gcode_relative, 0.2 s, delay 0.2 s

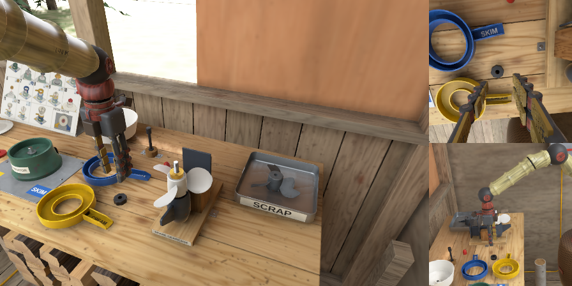R 616 -25 125, -2 -1 -100, -38 -92 1, 47. Camera 71 -291 579, 83 0 -55, 2 -100 3

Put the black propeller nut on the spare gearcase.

G91 G1 X0.5 Y0.4 Z-10.1 A-0.1 B-0.3 C0.3 S46.7
